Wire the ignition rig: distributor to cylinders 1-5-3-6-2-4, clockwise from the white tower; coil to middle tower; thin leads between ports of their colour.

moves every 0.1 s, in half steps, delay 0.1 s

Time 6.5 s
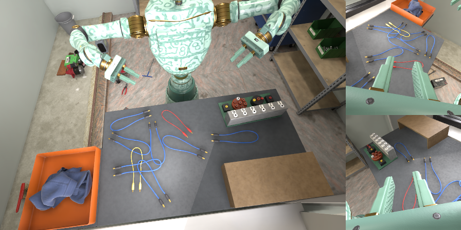C563 R448655377584547471468500405031e363649452 L555646386426550455448500585031e632635471

R498528500e499546492 L500528500e507566481
R498544498e499562492 L500544498502500500500e508584479
R500550498e499564492 L500552498e508586479
R500554500e499562496 L500556500e507584483
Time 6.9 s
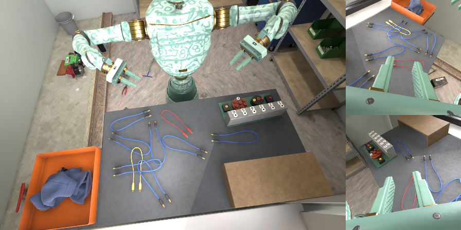C563 R448662377584547472468500405031e363657451 L555652385426550455448500585031e633647468

R500548502500500500500e499556496 L500550502e505576485
R500544502e499552496 L500542502e504568487
R500540502e499550496 L500538502e503566484
R500530502e499546494 L498530502e501564480
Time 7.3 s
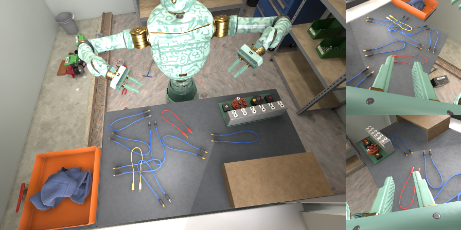C563 R448673377584547472468500405031e362670450 L555664385426550455448499585031e635664465

Re500528498 L497514504e501548482
R499500504 Le500524490
hold
hold
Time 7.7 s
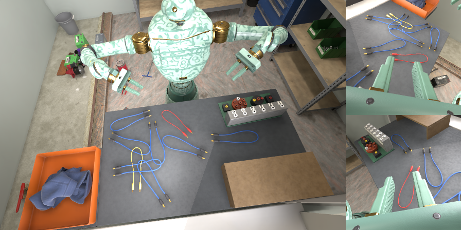C563 R448677377584547472468500405031e362676449 L555668385426550455448500585031e635674461

hold
R500500498500502502500 L500500498500498500500
R503500494500504502500 L499500492503490496500
R503498492500506502500 L497500481506480491500
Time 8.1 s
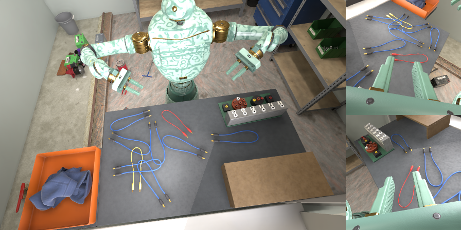C563 R448677377583547471467500406031e362676449 L555668385426550455447500585031e635674461

R503500484500512502500 L495502471511470486500
R503500480500516502500 L492504462515462482500
R504498478502516502500 L493506456520454481500
R504498476502518502500 L494506454521450481500
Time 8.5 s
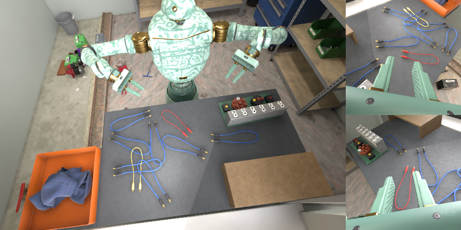C563 R449677374580548465460500409031e363676448 L554668379443560445430499572031e632670453

R504500476502518502500 L494508454523448484500
R506500479502518502500 L493512456525448486500
R506498479500518502500 L493516456526450488500
R506498479500518502500 L493518456526450490500
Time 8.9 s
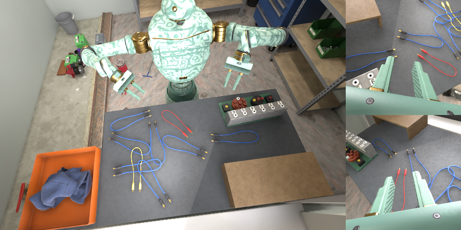C563 R450677368573551454446500416031e364675444 L553671368477578441407499536031e619657435

R506500479502518502500 L493520458528448493500
R503500480502520502500 L495524461529448497500
R503498480502520502500 L494526462528450501500
R505496481502518502500 L496528463526450501500
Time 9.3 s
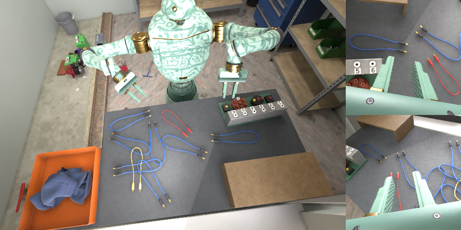C563 R451677364566552445436500423031e365675441 L551675359499588453400499502031e608650426

R505498483502518502500 L496532463526450504500
R503498482502518502500 L494536464527450509500
R505498483502518502500 L494542466527450511500
R505498483502518502500 L496546467524450512500
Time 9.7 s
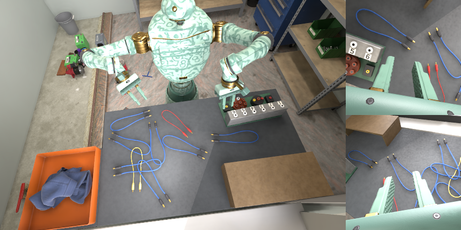C563 R452677360556554438426500433031e367673436 L550682351509596475407499463031e593648416

R505498485502518502500 L496550467522450514500
R504496487502518502500 L495554469520450516500
R504496487504518503500 L495560471517450519500
R504496487504518503500 L497566471517448521500
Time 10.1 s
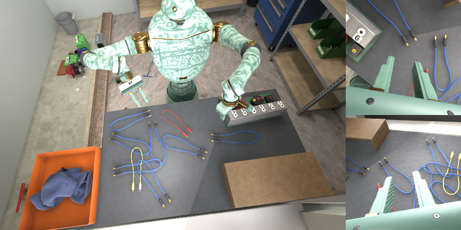C563 R453676356546556431417500444031e370672430 L549693343504600496428500431031e580654408

R504496487502518502500e514482476 L499576473514448523500
R502498488502520500500 L496586475512450524500
R502496490502518500500 L496596477508452526500
R502496490502516502500 L498606479506454523500
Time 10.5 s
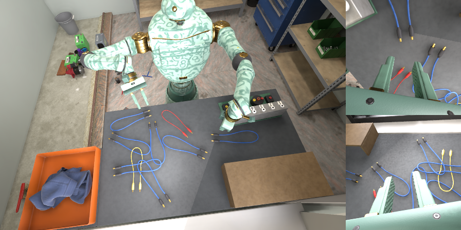C563 R453676353535558427410500457031e373668425 L547710337486599507460500408031e572667403

R503494492502514502500 L499610484504460521500
R503494496502512500500 L500608490501468516500
R500494498502508500500 L499594494498480510500
L501578496499490506500
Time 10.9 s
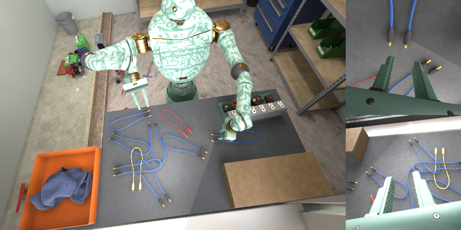C563 R454675351527560424406500467031e376666421 L547734334468595504490501401031e576683403

L500556498
L498538500
R500498502 L500518500
hold
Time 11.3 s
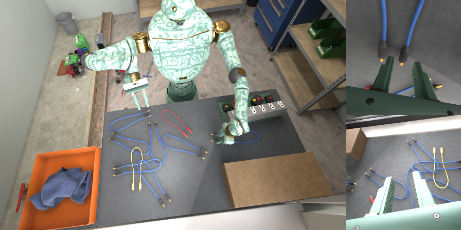C563 R454675350526560424405500468031e377665420 L546747333465594503494500400031e574690403

L500498502
hold
hold
hold
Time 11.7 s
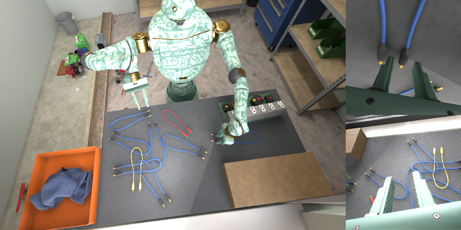C563 R454674350526560424405500468031e377665420 L547748333466594502494500400031e574691404

hold
hold
R500498502 L502496502
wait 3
L498500500
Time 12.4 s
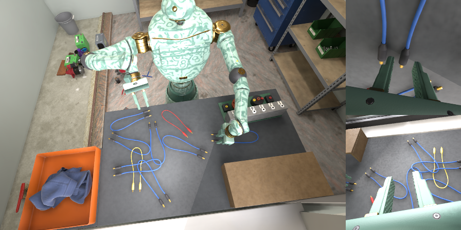C563 R454674351526560424405500468031e377665420 L547748333466594502494500400031e575691404

L498504500
L498506502
L498508502
L498508500
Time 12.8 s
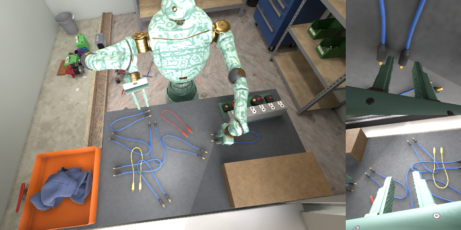C563 R454674350526560424405500468031e377665420 L546749333466594502494500400031e574691404

L496508499
L496508499
L498510500
L498510502
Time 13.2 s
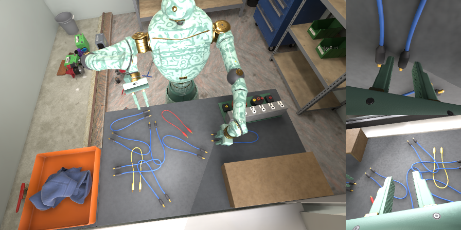C563 R454674350526560424405500468031e377665420 L546751333466594502494500400031e572692403

L498508502
L500508500
L500510500
L498510502498500500500
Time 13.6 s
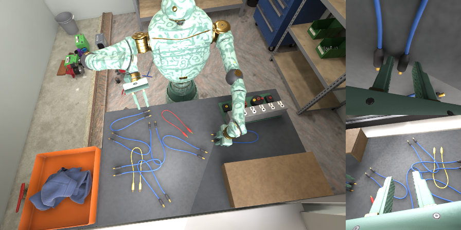C563 R454674351526560424405500468031e377665420 L545753333466594502494500400031e569693403

L500508502
R502498502 L502508500
L502498500
hold
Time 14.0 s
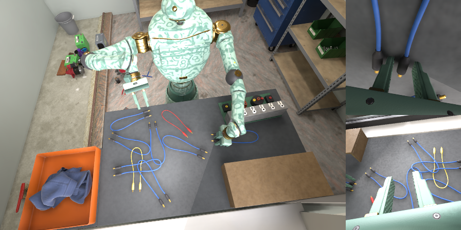C563 R454674351526560424405500468031e377665420 L545754333465594501494499400031e570694403

L500500500
R500498502
hold
hold
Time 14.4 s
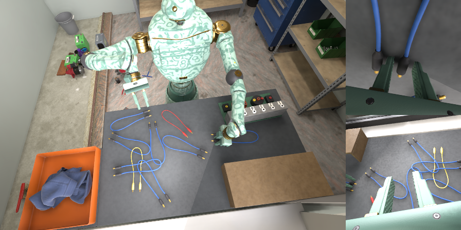C563 R454674351526560424405500468031e377665420 L545754333466594501494499400031e571694404

R500500500500500500519 L500498502500500500469
hold
L502500500
hold
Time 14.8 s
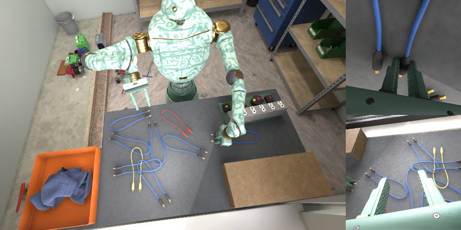C563 R454674350526560424405500468050e377665420 L545754333466594502494500400014e571694404

L500490500
L500468500
L498442502
L495418505500502500500
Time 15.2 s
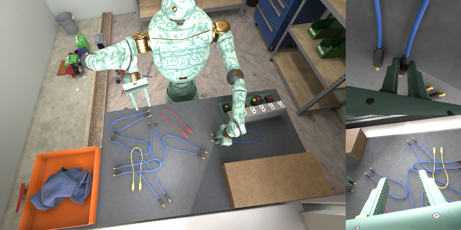C563 R454675350526560424405500468050e377665420 L545751333466594501494499400014e573692404

L490400508500504498500
R502498500500498500500 L486392512500508498500
R502500500500496500500 L485388516501510496500
R502502498500494500500 L484388522501512496500
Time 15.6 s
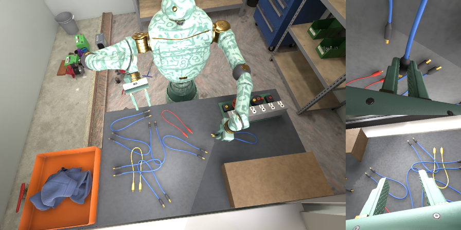C563 R454674350526560424406500467050e377665420 L543731334467594502491499400014e578682404

R500502498498494500500 L482390523499514496500
R502500498498494500500 L479390527499516494500
R505500497500492500500 L476390530499518492500
R505502495500490500500 L473392536498522489500
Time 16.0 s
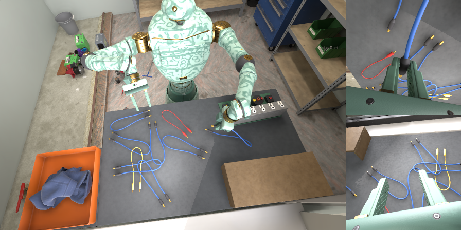C563 R454675350530560425407500463050e376667421 L540707339472596504481499402014e578668404

R505506495498488500500 L470394542498526489500
R505506495498486498500 L472392546496528489500
R505506495500484498500 L473392548494532487500
R505510493500484500500 L475392550494534487500
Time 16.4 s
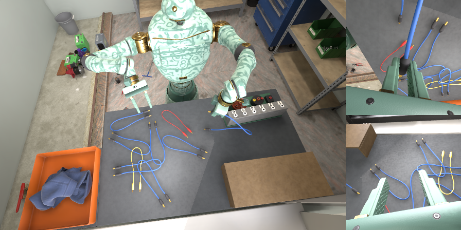C563 R456676348537559428411500455050e375668421 L534683348481598506463499407014e573652407

R508512491498484500500 L477392551494536487500
R508512491498482500500 L481392550490538486500
R508512491498478500500 L484392546488542486500
R508516489498478498500 L490396545486544485500
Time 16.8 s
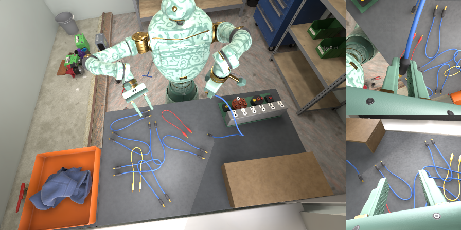C563 R457679346546559433418500443050e375671421 L529659359493600504439498421014e564635415

R508518487498478498500 L493404541484546487500
R510520488498476498500 L496418536484548489500
R512522488498474500500 L497440530482548489500
R510524488498474500500 L496466526479550490500
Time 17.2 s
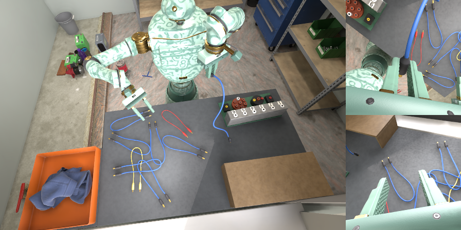C563 R459683343559557443431500428050e375675420 L527637368502600491413498451014e556621427

R513526486500474498500 L494486521479554492500
R513528486500472498500 L496494513476554496500e574502507
R513532486500470500500 L495498505476554498500
R511532484498470500500 L492500497476556500500
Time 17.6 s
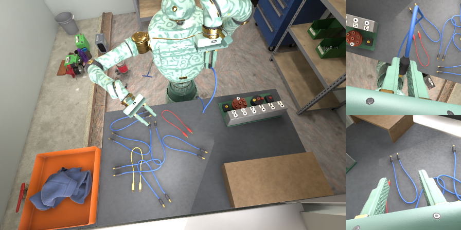C563 R462689340569556455445500416050e377678418 L526634372502597475401498485014e568619430

R511532486498472498500 L485500491475556504500
R513534486498472498500 L478498486477554506500
R513534486498472498500 L475496481479552506500
R510532488498472498500 L471498479478550508500
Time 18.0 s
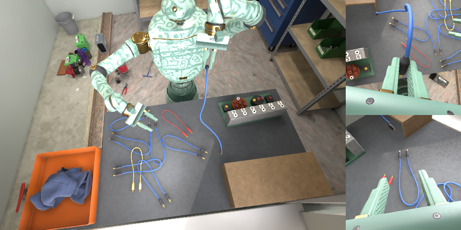C563 R464696336578555471465500406050e382682412 L523634370486591460404498528014e579624428

R508530489500476498500 L469500478480546509500
R508528489500480500500 L471498479484540509500
R508524491498480500500 L473498481486536510500
R505520493498482500500 L475500481488532508500
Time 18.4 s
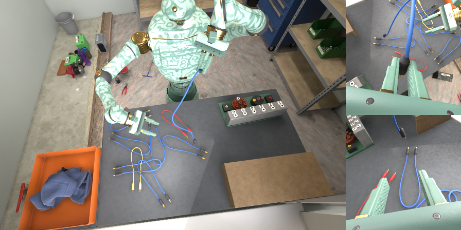C563 R466703333583554486483501401050e389685406 L516634365466583456420499560014e583630423

R505518493500486500500 L477500482488526508500
R505516495500490500500 L478498484491522507500
R505512497500492500500 L480498486495518505500
R502508498500494500500 L483498491497512506500
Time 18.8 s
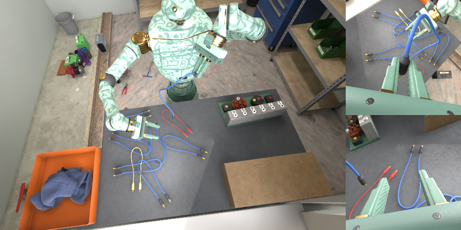C563 R468707332585553496495500400050e395686402 L511634361452578459435500576014e583635419

R500504498500496500500 L487500494497506504500
R500502500500498500500 L494500499498504502500
hold
hold
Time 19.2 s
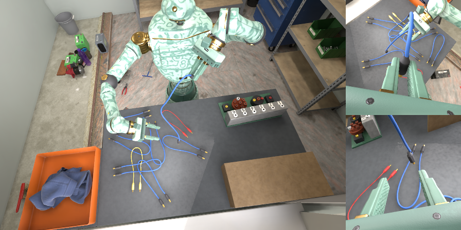C563 R468709331585553499498500400050e397687400 L508634360448576461440500580014e581636418

hold
hold
hold
hold
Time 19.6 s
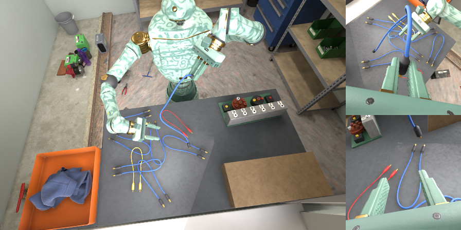C563 R468709331585553499498500400050e397687400 L508634360447576461440500580014e582637418

hold
hold
hold
hold
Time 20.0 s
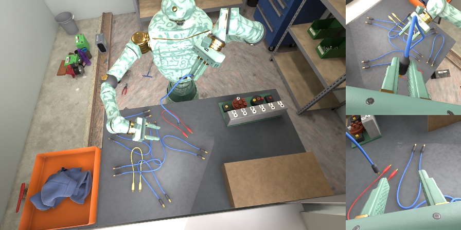C563 R468709331585553499498500400050e397687400 L508634360447576461440500580014e582637418

hold
hold
hold
hold
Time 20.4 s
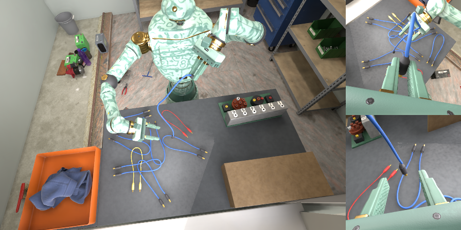C563 R468709331585553499498500400050e397687400 L508634360447576461440500580014e582637418

hold
hold
hold
hold
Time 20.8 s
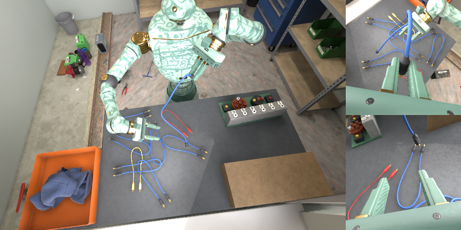C563 R468709331585553499498500400050e397687400 L508634360447576461440500580014e582637418

hold
hold
hold
hold
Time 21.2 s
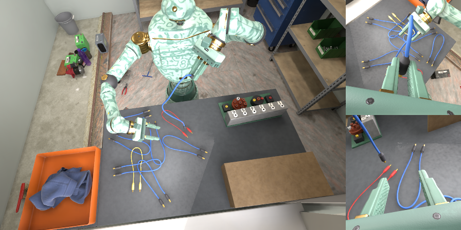C563 R468709331585553499498500400050e397687400 L508634360447576461440500580014e582637418

hold
hold
hold
hold
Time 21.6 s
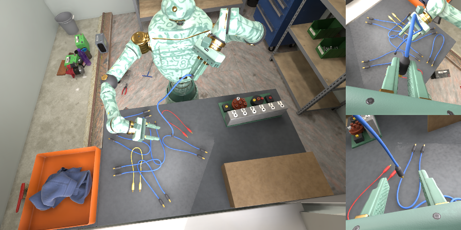C563 R468709331585553499498500400050e397687400 L508634360447576461440500580014e582637418

hold
hold
hold
hold
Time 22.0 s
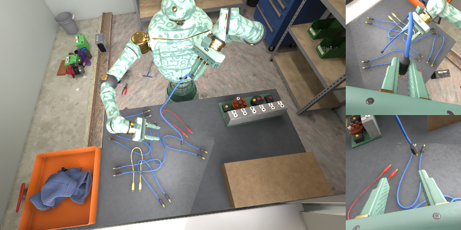C563 R468709331585553499498500400050e397687400 L508634360447576461440500580014e582637418

hold
hold
hold
hold
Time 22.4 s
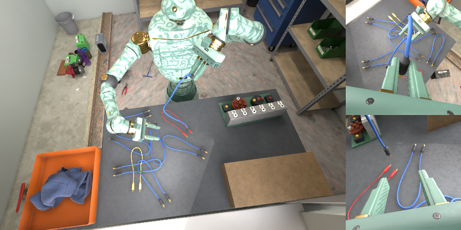C563 R468709331585553499498500400050e397687400 L508634360447576461440500580014e582637418

hold
hold
hold
hold
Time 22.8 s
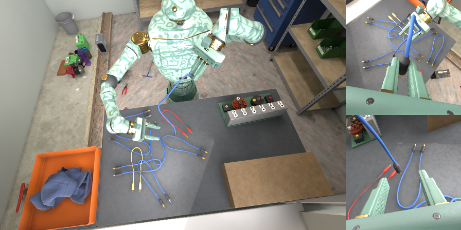C563 R468709331585553499498500400050e397687400 L508634360447576461440500580014e582637418

hold
hold
hold
hold
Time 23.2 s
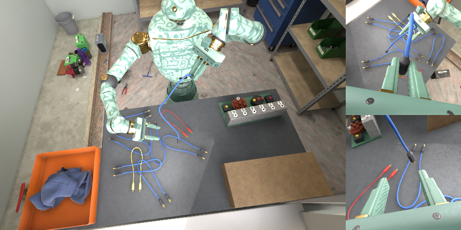C563 R468709331585553499498500400050e397687400 L508634360447576461440500580014e582637418

hold
hold
hold
hold
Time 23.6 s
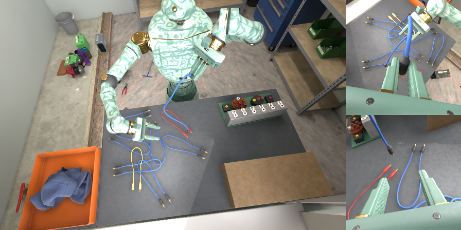C563 R468709331585553499498500400050e397687400 L508634360447576461440500580014e582637418

hold
hold
hold
hold
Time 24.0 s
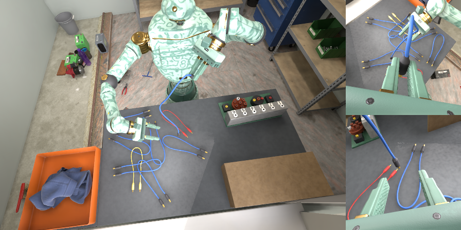C563 R468709331585553499498500400050e397687400 L508634360447576461440500580014e582637418

hold
hold
hold
hold
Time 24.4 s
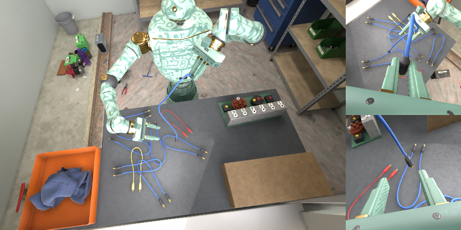C563 R468709331585553499498500400050e397687400 L508634360447576461440500580014e582637418

hold
hold
hold
hold
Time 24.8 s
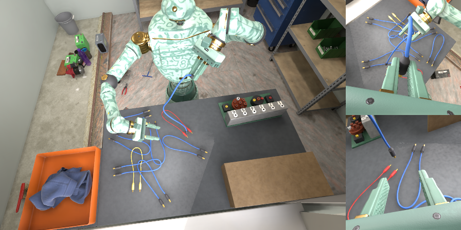C563 R468709331585553499498500400050e397687400 L508634360447576461440500580014e582637418

hold
hold
hold
hold
